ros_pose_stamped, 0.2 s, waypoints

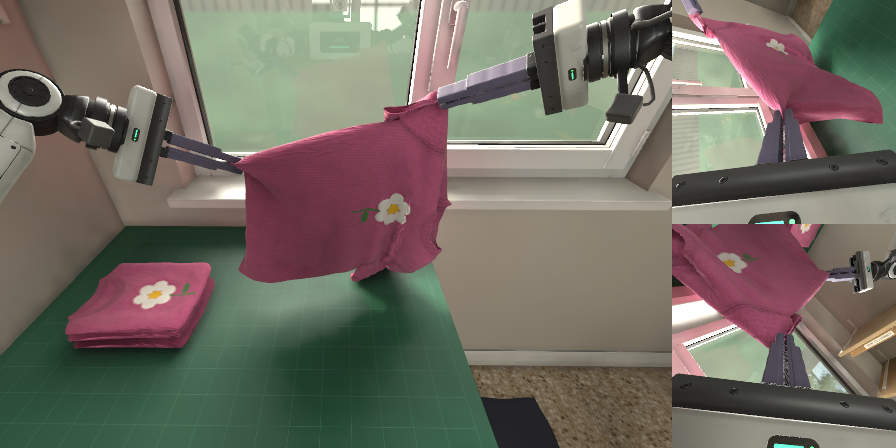R 660 -171 1206, 48 78 -40, -34 59 74, 3. L 661 174 1093, 42 -75 -50, -49 27 -83, 4. Base. Head 0 35. Camera 158 0 1321, 82 0 -57, 0 -100 0
right_pose: {position: {x: 0.6600, y: -0.1714, z: 1.2059}, orientation: {x: -0.036, y: 0.835, z: 0.454, w: 0.309}}
right_gripper: {position: 0.0026}
left_pose: {position: {x: 0.6612, y: 0.1743, z: 1.0933}, orientation: {x: -0.342, y: 0.796, z: -0.497, w: 0.053}}
left_gripper: {position: 0.0039}
base: {forward: 0.0000, left: 0.0000, turn_left: 0.000}
head: {pan: -0.001, tilt: 0.612}

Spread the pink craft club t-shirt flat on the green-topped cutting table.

right_pose: {position: {x: 0.6553, y: -0.1705, z: 1.2050}, orientation: {x: -0.042, y: 0.839, z: 0.454, w: 0.298}}
right_gripper: {position: 0.0000}
left_pose: {position: {x: 0.6575, y: 0.1748, z: 1.0917}, orientation: {x: -0.340, y: 0.797, z: -0.497, w: 0.051}}
left_gripper: {position: 0.0000}
base: {forward: -0.0001, left: 0.0000, turn_left: 0.000}
head: {pan: -0.001, tilt: 0.610}
